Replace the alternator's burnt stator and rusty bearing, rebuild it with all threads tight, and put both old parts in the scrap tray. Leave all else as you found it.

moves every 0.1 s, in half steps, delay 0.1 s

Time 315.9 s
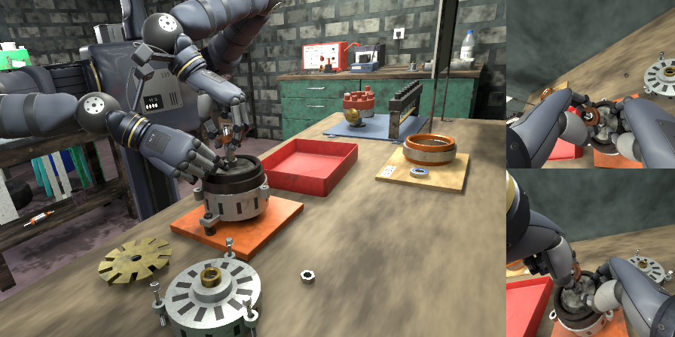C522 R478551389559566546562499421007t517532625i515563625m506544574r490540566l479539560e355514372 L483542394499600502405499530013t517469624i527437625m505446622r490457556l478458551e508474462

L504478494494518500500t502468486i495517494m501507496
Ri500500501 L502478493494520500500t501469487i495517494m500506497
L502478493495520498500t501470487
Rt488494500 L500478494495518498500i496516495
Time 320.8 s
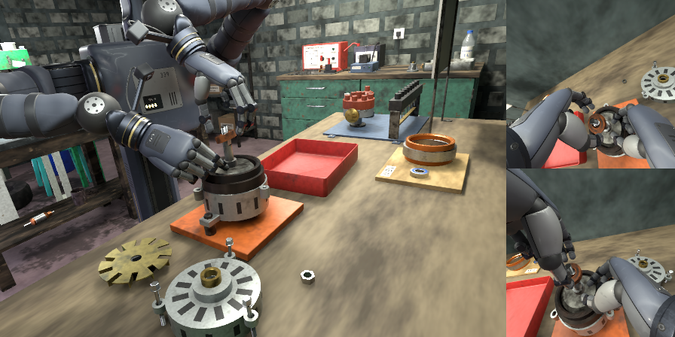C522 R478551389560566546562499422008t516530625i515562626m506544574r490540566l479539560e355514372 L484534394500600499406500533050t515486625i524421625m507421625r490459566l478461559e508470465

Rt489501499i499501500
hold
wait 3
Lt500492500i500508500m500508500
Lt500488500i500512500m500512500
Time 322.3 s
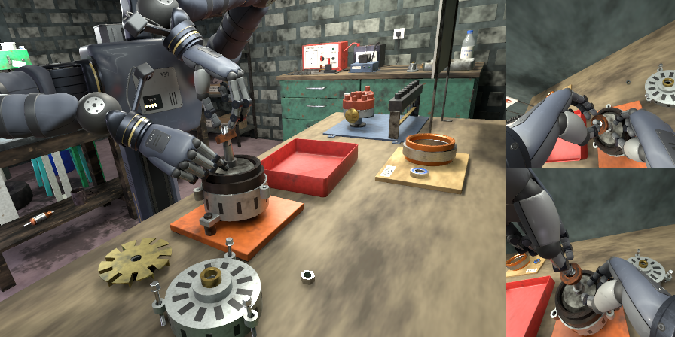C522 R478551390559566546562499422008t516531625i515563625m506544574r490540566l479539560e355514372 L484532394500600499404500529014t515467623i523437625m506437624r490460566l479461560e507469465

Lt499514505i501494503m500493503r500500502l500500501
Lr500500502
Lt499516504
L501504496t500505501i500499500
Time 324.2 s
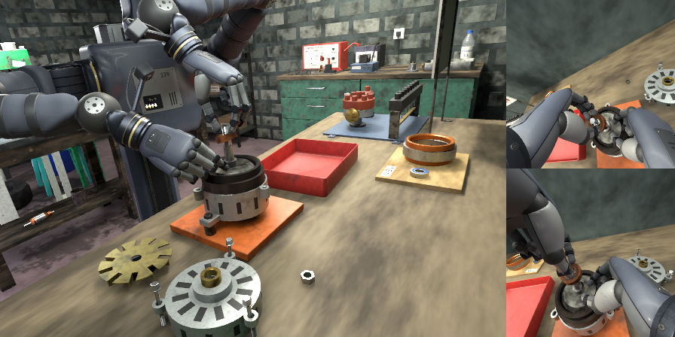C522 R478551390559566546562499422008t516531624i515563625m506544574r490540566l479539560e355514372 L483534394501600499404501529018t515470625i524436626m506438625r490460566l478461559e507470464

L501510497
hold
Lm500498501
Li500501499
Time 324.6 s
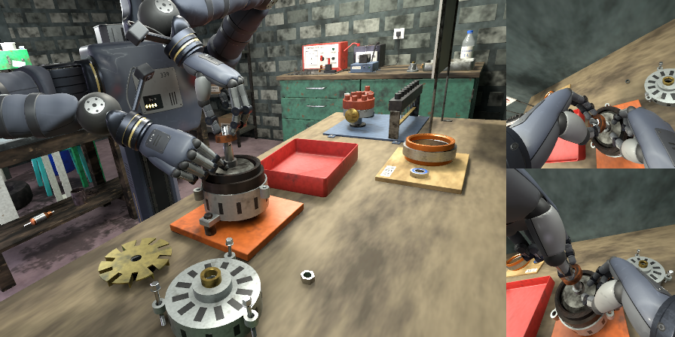C522 R478551389560566546562499422008t516530624i515562625m506544574r490540566l479539560e355514372 L483535393501600499404501529018t515470625i524436625m507437625r490460566l478461559e508471464

Rt491501499 L499504498t500500499m500498501
L501498497
L501496497t500508500i500492500m500489501
Lt500516500i500483500m500483500
Li500486500m500487499
Li500492500
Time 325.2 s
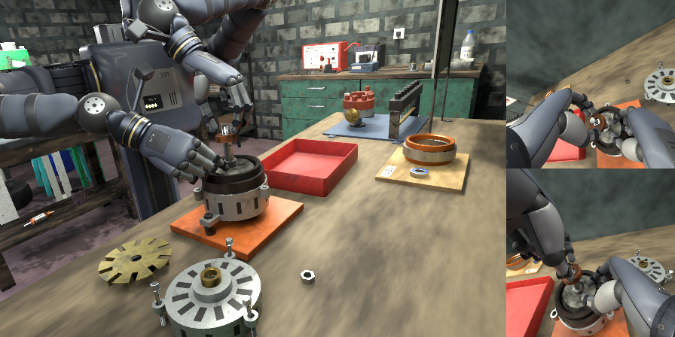C522 R478551389560566546562499422008t516531624i515563625m506544574r490540566l479539560e355514372 L483534394500600499404501529035t515477624i524428625m507426626r490460566l478461559e507470464

Rt491501500
hold
L501510497500500494500
Rt491501499i499501500 L499526496496500484500
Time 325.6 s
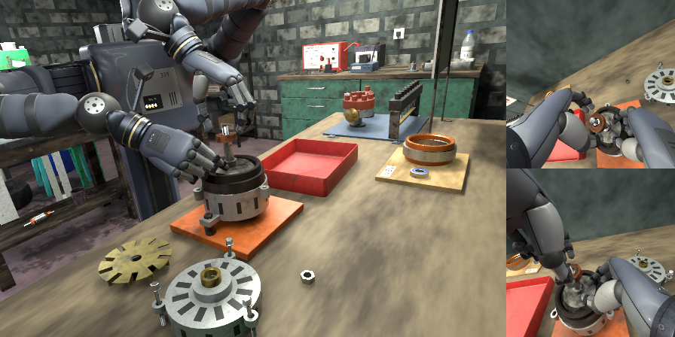C522 R478551390559566546562499422007t516531625i515563625m506544574r490540566l479539560e355514372 L483534394500600499404501529050t515485624i524420625m507420625r490460566l478461559e508470464

L499534496496500482500e487516481
L499532496e500526483
Rt491500499 L501524497e507522489
hold
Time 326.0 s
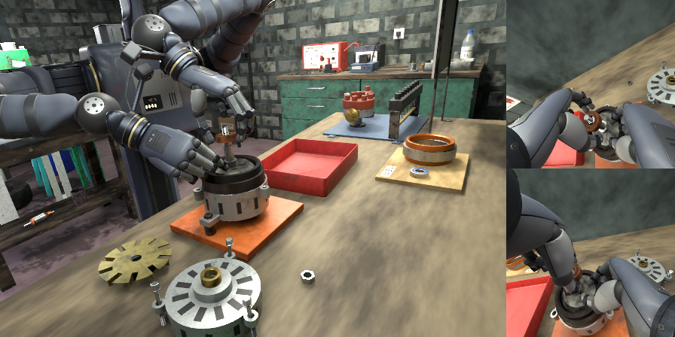C522 R478551390559566546562499422007t516531624i515563625m506544574r490540566l479539560e355514372 L483540393510599497405511529050t515486624i524420625m507420625r490460566l478461559e506473461

hold
hold
Lt500494500i500505500m500504500
hold
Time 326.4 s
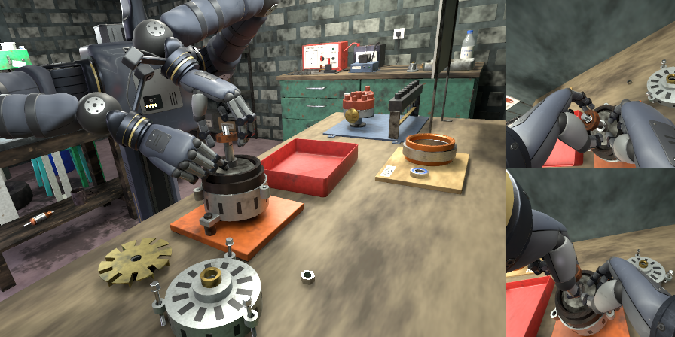C522 R478551390559566546562499422007t516531624i515563625m506544574r490540566l479539560e355514372 L483541393510599497405510529050t515486624i524420625m507420625r490460566l478461559e506475460

Li500505500m500504500
Lt500496500i500504500m500504500
Li500504500m500504500
Rt491500500 Lt500497500i500504500m500504500
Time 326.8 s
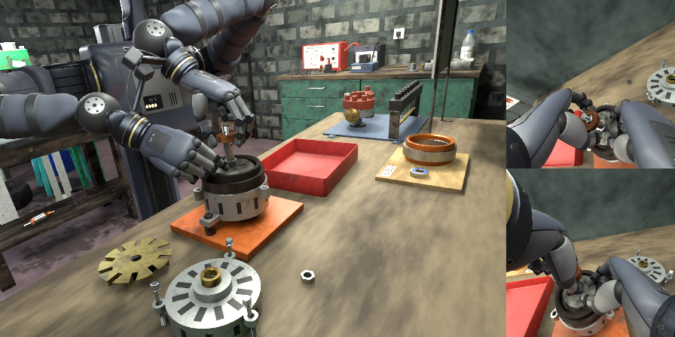C522 R478551390559566546562499422007t516531624i515563625m506544574r490540566l479539560e355514372 L483541393510599497405510529039t515480624i524427625m507425625r490460566l478461559e506475460

Lt500497500i500504500m500504500
Lt500497500i500504500m500504500
Lt500501500i500501500m500499500
Lt500496499m500501499
Lt500490498i499503499m500504499r500500497l501500498
Ri499501501 Lt501486497i499506498m499507498
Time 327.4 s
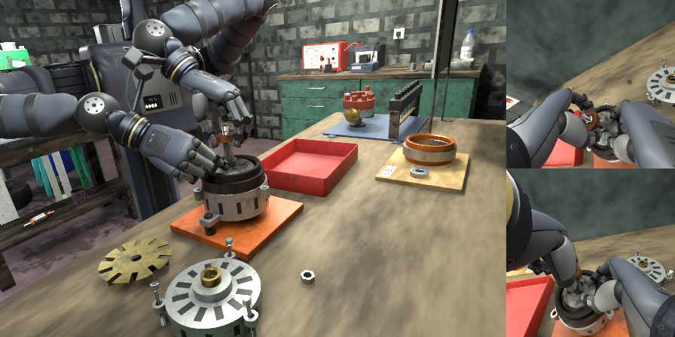C522 R478551389559566546562499422007t516531625i515563625m506544574r490540566l479539560e355514372 L483541393510599497405510529032t515477624i524431625m507429625r490460566l478461559e506475460

Lr500500497l501499497
Lt500490498i499506499r500500497
Rt491500499i499502500 Lt500493499i500505500m500504499l501500498
Lr500500497l500500498
Ll500500498
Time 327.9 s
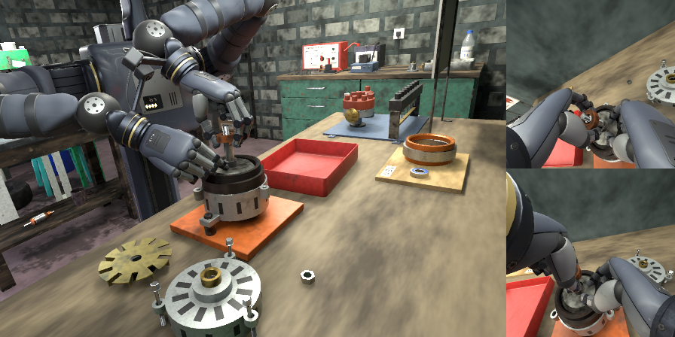C522 R478551389560566546562499422007t516531625i515562626m506544574r490540566l479539560e355514372 L483541393510599497405510529028t515474624i524432625m506431625r490460561l479460556e506475460

Li499504499r500499497l500500498
Lt500490498i499505499m500505499l500499498
Ri499503500 L501498497t500487497i499507498m500506498r500499498l500499498
L501494497t501486497m500507498r500499498e506508500
Rt491500499 Lt501485496i499508498m500508498l500499499e508508499
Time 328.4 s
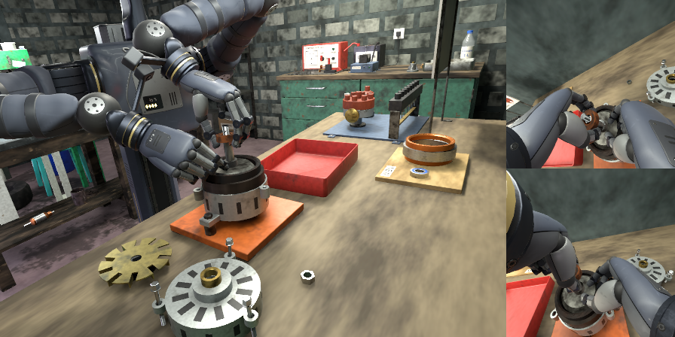C522 R478551389560566546562499422008t516531625i515562625m506544574r490540566l479539560e355514372 L483541393510599497405510529028t515474624i524432625m506431625r490459558l478459552e506475460

Lt501482495i499509498m500509497r500499499l500499499
Lt501480494i498510497m500510496r499499499
Ri499503501 L502494499t501478493i498511497m500511496
Lt501474491i498514496m500513495
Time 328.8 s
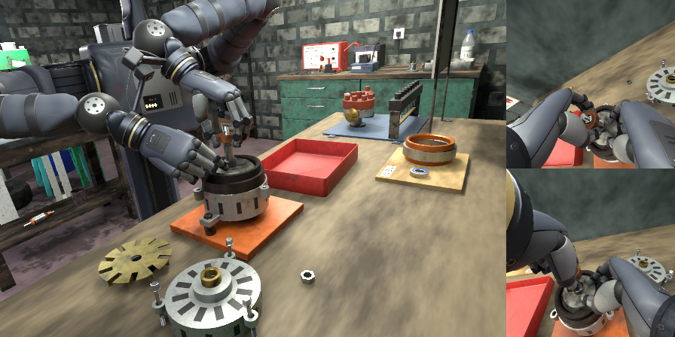C522 R478551389559566546562499422008t517530624i515562625m506544574r490540566l479539560e355514372 L483541393510599497405510529026t516474624i523433625m506432625r490458556l478458551e507476460

L502490499t503465486i498518494m499517493
L502488499t503464485i498519494r500499500
L502486499t503463484i497519493m499518492
Li497518494
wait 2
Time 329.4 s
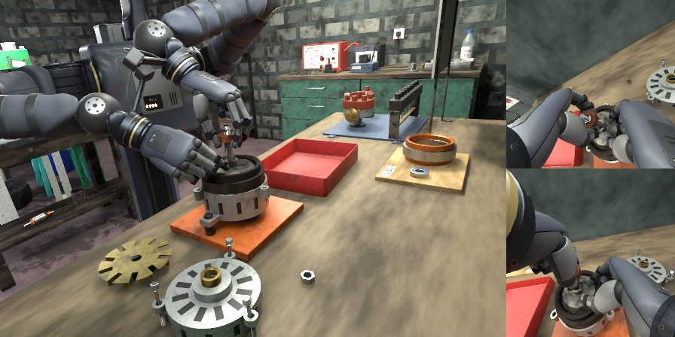C522 R478551389559566546562499422008t517530624i516562625m506544574r490540566l479539560e355514372 L483541393510600498405510529023t516472624i524435625m506433625r490457556l478458551e507476460

Ri498504501 L500482500
Rt490501499
L500480500
hold
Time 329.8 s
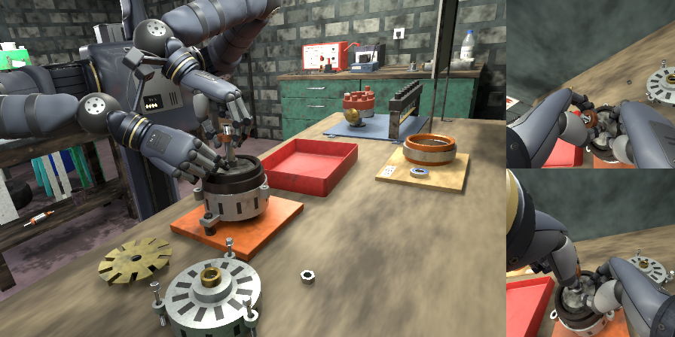C522 R478551389559566546562499422008t517531624i516563626m506544574r490540566l479539560e355514372 L484541393509600497405510529023t516472624i524436625m506433625r490457556l478458551e507476460

L499480503
hold
L501482502
hold
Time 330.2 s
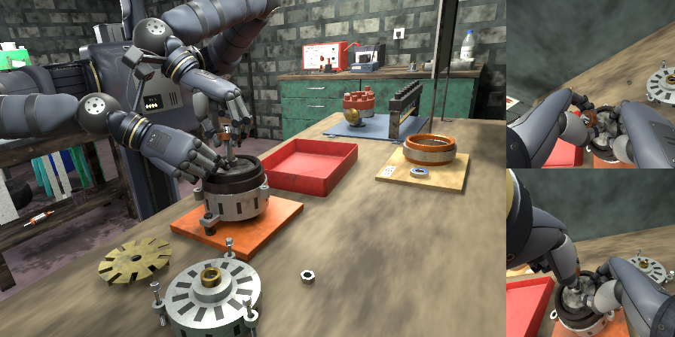C522 R479551389560566546562499422008t516531624i515563626m506544574r490540566l479539560e355514372 L483541393509600497405510529021t517471624i524437625m506432626r490457556l478458551e507476460

hold
Ri498503500 L501480502
hold
Rt490501499 L501478502
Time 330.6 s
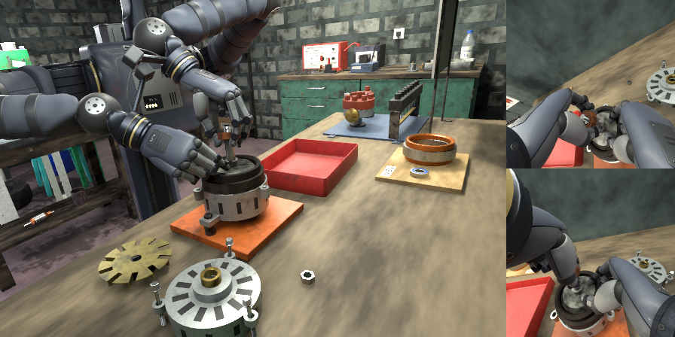C522 R479551389560566546562499422008t516531624i515563625m506544574r490540566l479539560e355514372 L483540393509600497405510529020t517470624i524438624m506432626r490457556l478458551e507476460

L501478502
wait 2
L501482502
L502488499
Rt489501500 L502494499
L502498499499500498500t501475490i498509497m500514494
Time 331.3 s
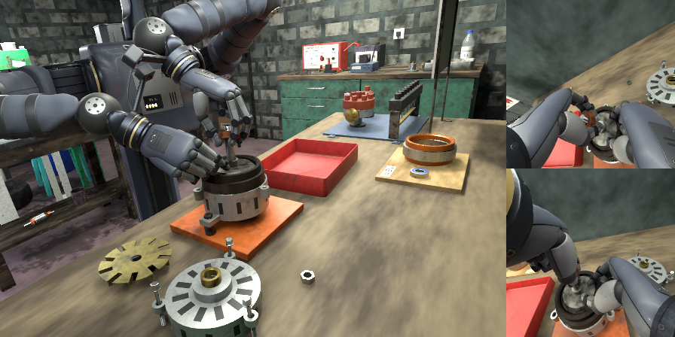C522 R479551389560566546562499422008t516531624i515564625m506544574r490540566l479539560e356514372 L484540393509600497405510529017t518469623i524441624m506433626r490457556l478458551e507476460

Ri497501501 Lt500493498i500501500m500504499
Ri498501501 Lt500504501i501496501m500498501
Rt489499499 L503496501t499505501i501495501m500496501
Ri498501500 Lt499504500i500495500m500496500
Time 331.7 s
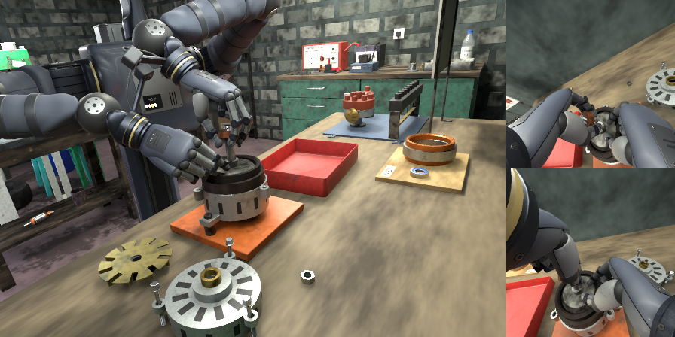C522 R478551389560566546562498422007t516532625i515564626m506544574r490540566l479539560e355514372 L484540392510599496405511529017t519469623i524441624m506433626r490457556l478458551e507476460

Rt490498499 Lt499503499i500496500m500496499
Ri498500499 Lt497512500i500485501m500489499r500502503l501502502
Rt490497499 Lt496516500i500484501m500486498r500501503l500501502
Lt497512501i500488501m500493499r500502507l501502505
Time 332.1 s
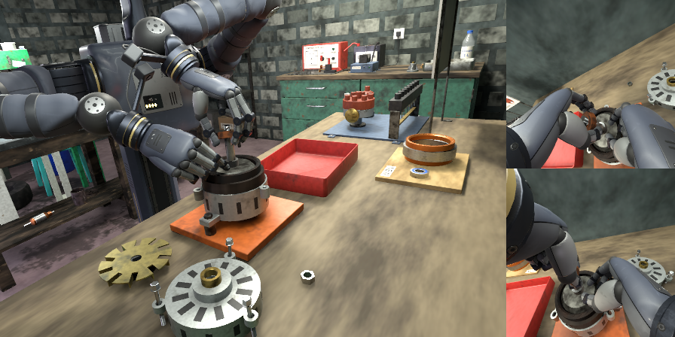C522 R478551389560566546562498422007t516532625i515564626m506544574r490540566l479539560e355514372 L484540393510599496405511529033t518477623i524432624m506425626r490458557l478459551e507476460

Lt498504501m501500500r500500504
L501500497501500502500m500503500r500500503
Ri498499500 L503484501502500506500t500498500m500502500r500500502l500500502
Rt490497500 L503466503504500511500r500500502
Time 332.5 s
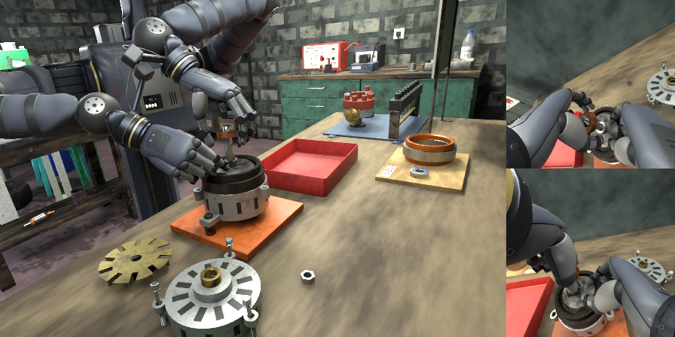C522 R478551389560566546562498422007t516531624i515564626m506544574r490540566l479539560e355514372 L484540393510599497405510529053t515488625i524420625m506419625r490459562l479461556e507476460

L503458503505500513500r500500502l500500502
L502462499504500511500
L501478497503500508500r500501501l501500502
L501494497r500501501
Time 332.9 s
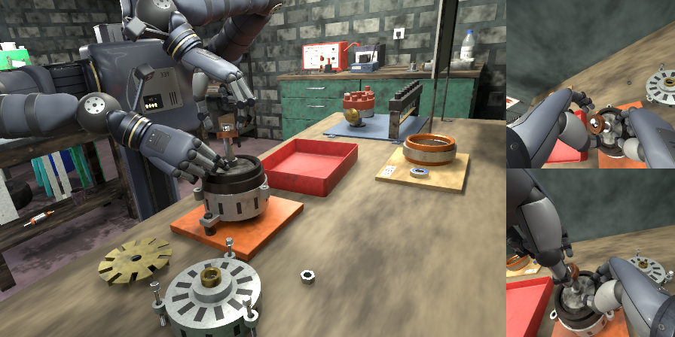C522 R478551389560566546562498421007t516531624i515563626m506544574r490540566l479539560e355514372 L484532394502600499404502529051t515486624i524420625m506420625r490459565l478461558e510474463

Ri499499499
Rt491497499 Lt500496500i500504500m500504500
Lt500488500i500512500m500512500
Rt491497500 Lt500488500i500512500
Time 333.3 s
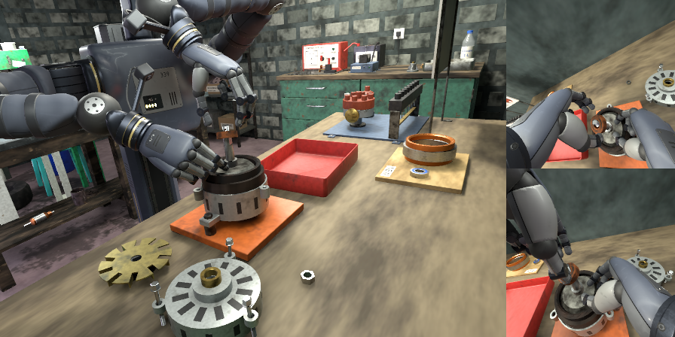C522 R478551389560566546562499421007t516531624i515563625m506544574r490540566l479539560e355514372 L483531394500600500404500529047t515484624i524423625m506422625r490460566l479461560e510474463

Lt500489500i500511500m500512500
Lt500497500m500505500
Rt491498500 Lt500497500m500504500
Ri498500500 Lt500497499i499502499
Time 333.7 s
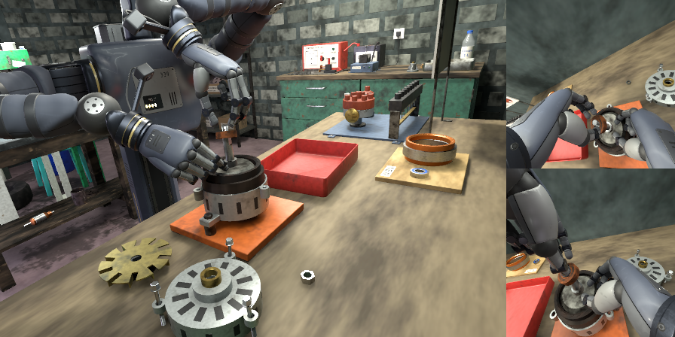C522 R478551389560566546562499421008t516531624i515562625m506544574r490540566l479539560e355514372 L483531394500600500404500529023t515473625i524436625m506435625r490460566l479461560e510474463

Lt501484496i498508498m500507498r500500498l500500498
Lt500495499i499503500m500502500r501500500l500500499
Lt501485495i499507498m500507497r500500498l500500498
Rt491498500 Lt499507502i501496501m500497501r500500501l500500501
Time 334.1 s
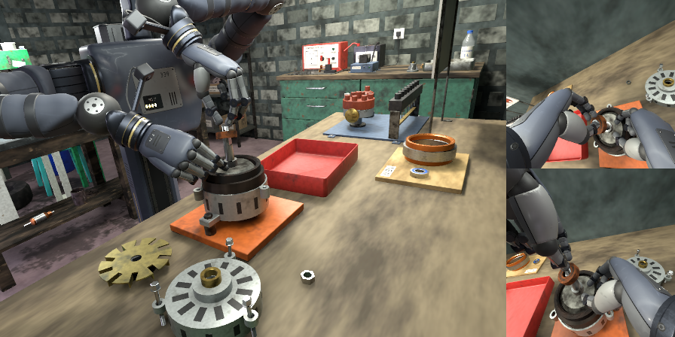C522 R478551389560566546562499421007t516531624i515562625m506544574r490540566l479539560e355514372 L483531394500600500404500529008t516463622i523441625m506439624r490460565l479461559e510474463

Ri498501500 Li501495501
hold
Lt500505501i500496501m500497501
Ri498500501 Li500498500
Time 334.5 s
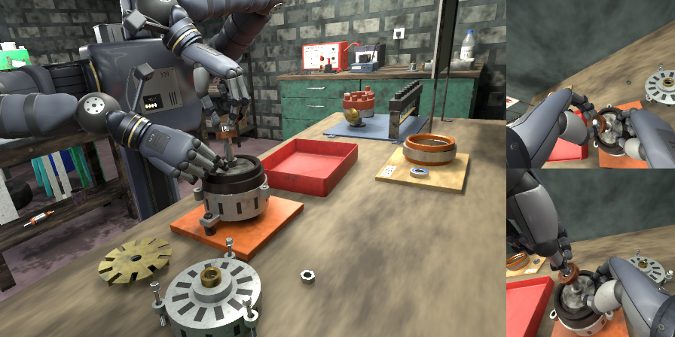C522 R478551389560566546562499422007t516531624i515563625m506544574r490540566l479539560e355514372 L483531394500600500404500529018t515470624i523436625m506436625r490460566l479461560e510474463

L501502497
L499508498
Ri498501500 L500514500
L500514500
L501512497
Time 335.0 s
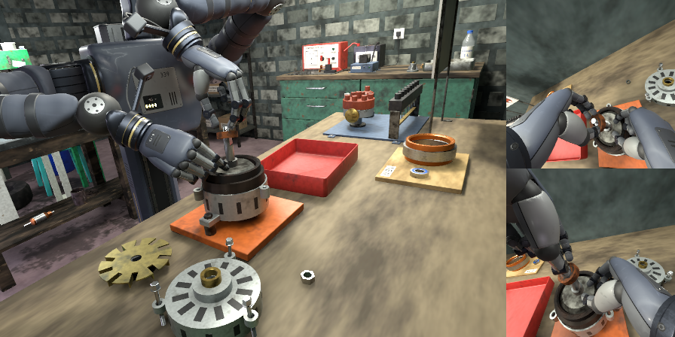C522 R478551389560566546562498421007t516531624i515562626m506544574r490540566l479539560e355514372 L483532394500600500404500529020t515471624i523435625m506435626r490460566l479461560e510474463

L501512497
L501512497
Ri498502499
hold
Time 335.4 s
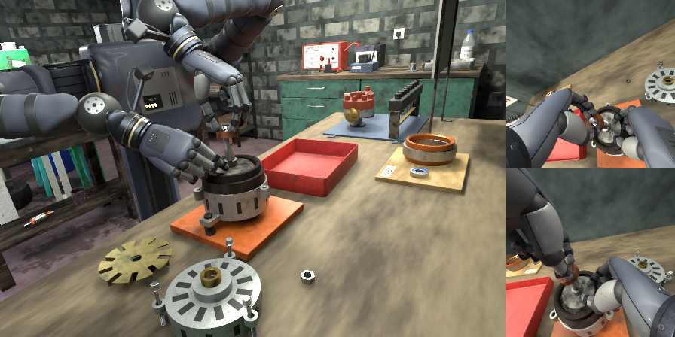C522 R478551389560566545562498421007t516531624i515562626m506544574r490540566l479539560e355514372 L483534394501600499404501529020t515471624i524435625m506436625r490460566l479461560e510475462

L500506500
hold
Lt500501500m500499500
L501508496
